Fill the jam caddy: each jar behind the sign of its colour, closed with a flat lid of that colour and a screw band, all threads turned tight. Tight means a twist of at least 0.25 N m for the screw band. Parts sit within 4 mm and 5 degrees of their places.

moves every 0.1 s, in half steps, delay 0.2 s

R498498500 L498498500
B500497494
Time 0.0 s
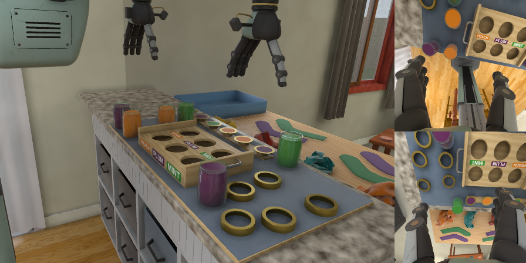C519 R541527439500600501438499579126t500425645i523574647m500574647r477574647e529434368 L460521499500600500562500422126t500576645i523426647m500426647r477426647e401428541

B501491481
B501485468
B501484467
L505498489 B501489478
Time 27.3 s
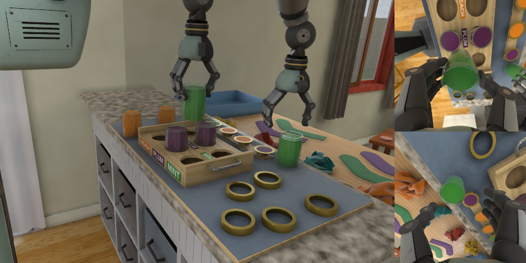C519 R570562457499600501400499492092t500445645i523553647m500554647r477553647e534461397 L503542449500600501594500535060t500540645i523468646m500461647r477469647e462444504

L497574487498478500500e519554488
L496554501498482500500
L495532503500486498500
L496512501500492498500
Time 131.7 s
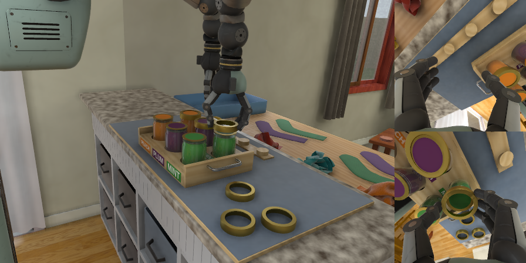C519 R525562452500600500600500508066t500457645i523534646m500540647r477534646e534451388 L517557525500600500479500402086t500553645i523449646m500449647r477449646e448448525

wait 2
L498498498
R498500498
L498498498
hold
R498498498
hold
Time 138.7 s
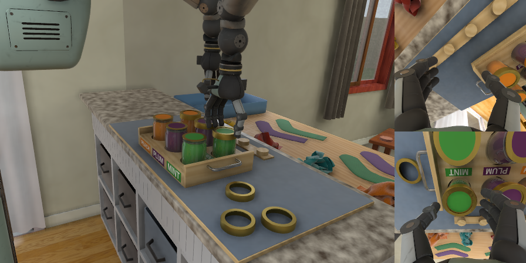C519 R525566452499600501444499583079t500450645i523547646m500547647r477547647e537459387 L517557525501600500478500402086t500553645i523449646m500449647r477449646e448448525

Rt500509500i500489500m500489500r500489500
Rt500501500i500500501m500499500r500501500
R498498500t500512499i500497500m500494499r500498499
R498500500500502500500t500524495i500491498m500488498r500493498
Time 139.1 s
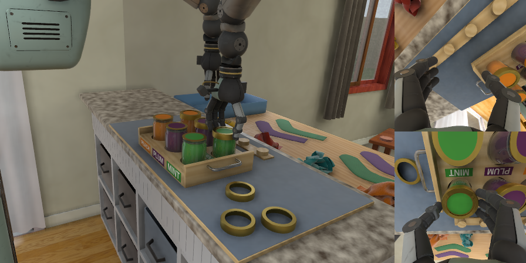C519 R525568452499600501445499583068t500456645i523537646m500541647r477536647e537459387 L517557525501600500478500402086t500553645i523449646m500449647r477449646e448448525

R497510497500510500500t500532492i500485497m500482497r500486497
R497518495500526500500r500488498
R497518495500558500500t500532492i500483497m500479497r500486498
R497518495500588500500m500480497e504530499
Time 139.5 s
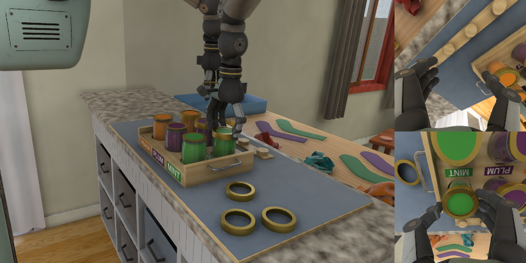C519 R525568452500600501449499586066t500459644i523537646m500542646r477535646e537461387 L517557525501600500478500402086t500553645i523449646m500449647r477449646e449448525

R499518496498604500500m500480498e504530501
R499518496498606502500e504532499
R499518496500606502500e505534495
R501518496500602500500e502532498
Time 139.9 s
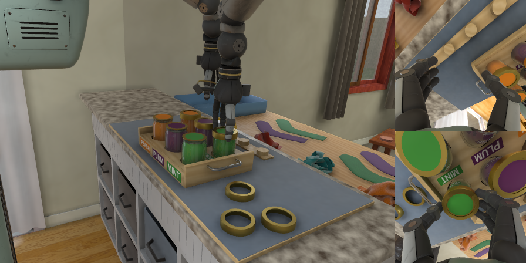C519 R525568451500600501512499599065t500459644i523536646m500542646r477535646e538465385 L517557525501600500478500402086t500553645i523449646m500449647r477449646e449448525

R501518496498586500500e502528502
R501516496498566500500e502524502
R503514497498546500500e501514504
R503514497500530502500e499514504
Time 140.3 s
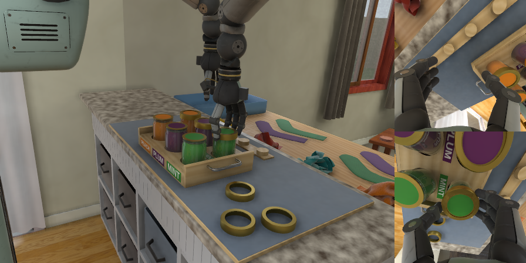C519 R524569451500600501570499571065t500459644i523536646m500541646r477534646e538469384 L517557525501600500478500402086t500553645i523449646m500449647r477449646e449448525

R503514497500518502500
hold
R503514497498504500500
hold
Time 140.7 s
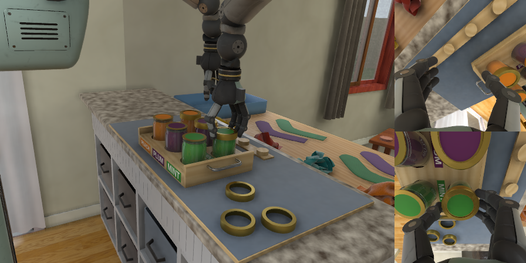C519 R525569451500600501582499558065t500459644i523536646m500541646r477534646e539469384 L517557525501600500478500402086t500553645i523449646m500449647r477449646e449448525

R503512497t500525496i500488499m500485499r500490499
R502508498t500508499i500496500m500495500r500497500
R502502500t500499500i500501500m500501500r500501500
R502500500
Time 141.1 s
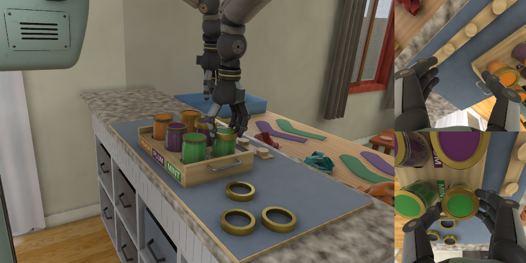C519 R525569451500600501582499558065t500459644i523536646m500541646r477534646e539469384 L517557525501600500478500402086t500553645i523449646m500449647r477449646e449448525

Ri500501500m500501500r500501500
R498496500t500501500i500501500m500501500r500502500
R498490500t500499500i500503500m500503500r500503500
R498482502t500495500i500509500m500507500r500509500
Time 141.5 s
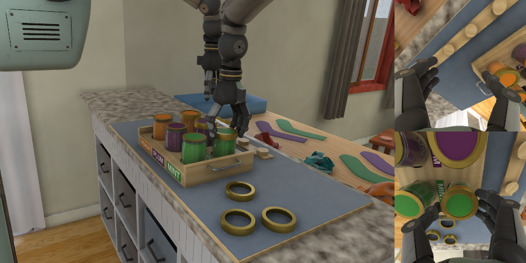C519 R525569451500600500582500557070t500455644i523537646m500542646r477535646e539469384 L517557525501600500478500402086t500553645i523449646m500449647r477449646e448448525

R498472498t500491500i500512500m500509500r500513500
R503454488t500490500i500510500m500508500r500512500e496454491
R506440473500498500500t500495500m500504500e495440476
R514440446500488500500t500499500m500501500e497448448
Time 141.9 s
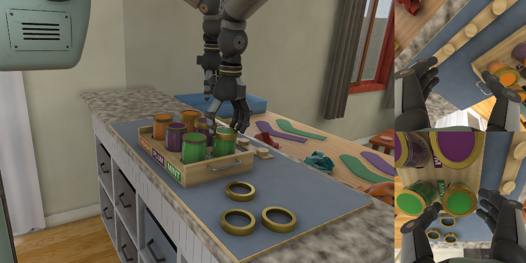C519 R525564451500600501583500556083t500450644i523547646m500550646r477545646e538464383 L517557525501600500478500402086t500553645i523449646m500449647r477449646e448448525

R523458423500476500500m500499500e498456426
R530488410500462500500e496470417
R530514408500452502500e497496420
R530532408500448502500e498518418
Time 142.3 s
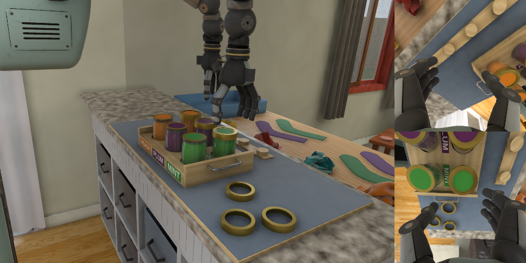C519 R530554439501600501575499567087t500447644i523550646m500552646r477550646e537454367 L517557525501600500478500402086t500553645i523449646m500449647r477449646e448448525

R530538412500448500500e496534423
R527546416500448500500e494534427
R526548418500448500500
R526550418500448498500e486538433
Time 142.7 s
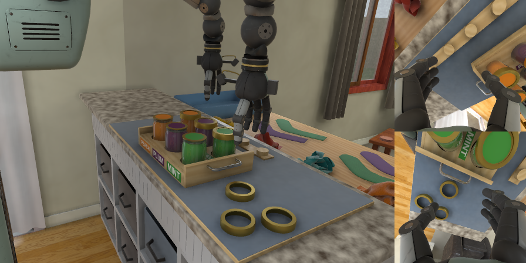C519 R537561419500600501544499590087t500447644i523550646m500551646r477550646e536459349 L517557525501600500478500402086t500553645i523449646m500449647r477449646e449448525

R526552418500448498500e483546431
R526552420500448500500e481546438
R525552424500446500500e479542444
R521550433500446498500e480540453
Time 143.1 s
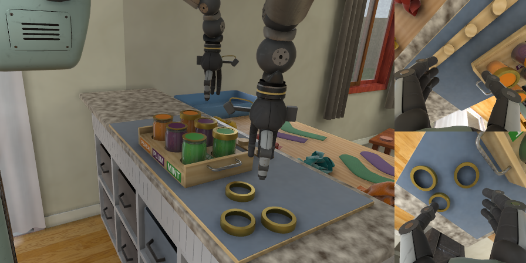C519 R543573401499600501507499600087t500447644i523550646m500551646r477550646e532468333 L517557525501600500478500402086t500553645i523449646m500449647r477449646e448448525

R516544446500448498500
R512534464500456498500
R506522483500468498500
R499510494498484500500
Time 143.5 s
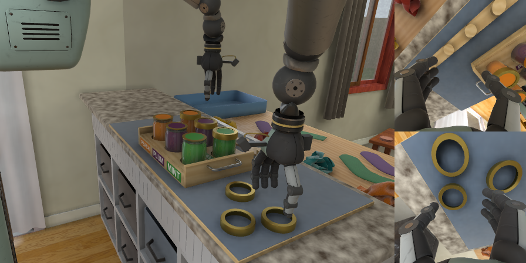C519 R548583387499600501469499595087t500447644i523550646m500551646r477550646e528474325 L517557525501600500478500402086t500553645i523449646m500449647r477449646e448448525

R498500500498494500500
hold
R496498499
hold
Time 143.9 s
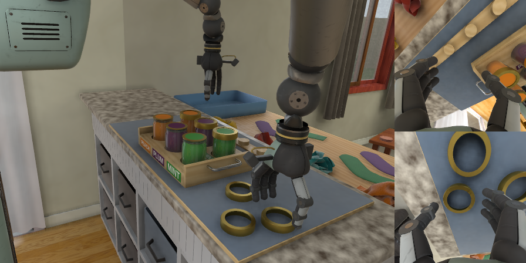C519 R549586386499600500458499591087t500447644i523550646m500551646r477550646e528475325 L517557525501600500478500402086t500553645i523449646m500449647r477449646e448448525

hold
hold
hold
hold
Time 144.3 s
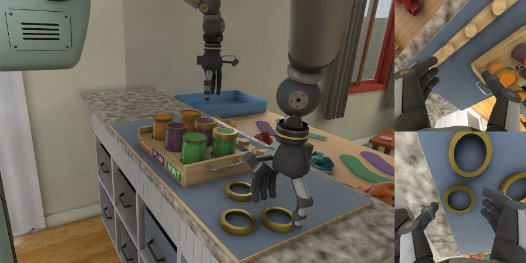C519 R549586385500600500458499591087t500447644i523550646m500551646r477550646e528475325 L517557525501600500478500402086t500553645i523449646m500449647r477449646e449448525

hold
R497496503
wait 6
R498516498t500504500i500495500m500496500r500495500
R501530494t500508500i500492500m500492500r500492500
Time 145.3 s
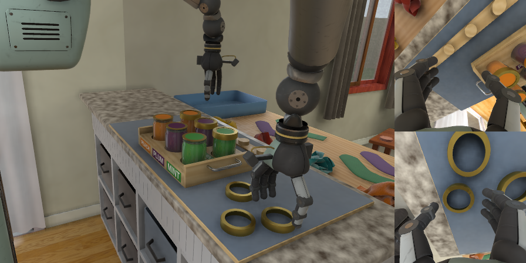C519 R549586386500600500458499591087t500447644i523550646m500551646r477550646e528475325 L517557525501600500478500402086t500553645i523449646m500449647r477449646e449448525

R501526496t500511500i500489500m500490500r500489500
R500514500t500510500i500489500m500489500r500489500
R498504502500500498500t500508500i500488500m500489500r500488500
Rt500497500i500499500m500498500r500499500
